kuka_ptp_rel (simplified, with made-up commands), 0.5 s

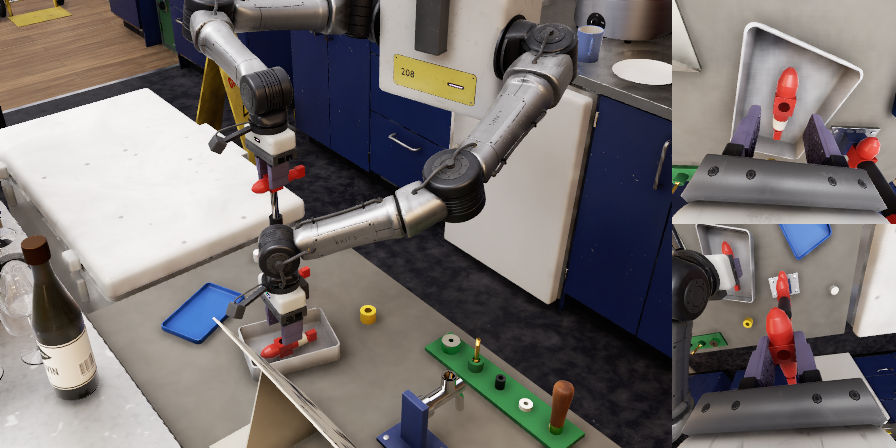R joints 101 24 -101 96 -81 82 -97, 528 -66 269, 0 1 -100, -23 -97 -1, 26. L joints 71 7 -92 50 78 -75 24, 640 46 36, 1 0 -100, -36 -93 0, 54. Torso joints 411. Base. Camera 1384 805 974, -64 -53 -56, -63 77 -2

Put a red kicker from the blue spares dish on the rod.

R: PTP_REL {A1 -4.29, A2 -0.47, A3 -2.77, A4 -0.16, A5 -4.42, A6 -4.03, A7 0.94}
R: GRIP(0.2)
L: PTP_REL {A1 -0.82, A2 14.83, A3 -2.09, A4 31.06, A5 -4.66, A6 -1.20, A7 20.53}
SET_torso({t1 1.2})
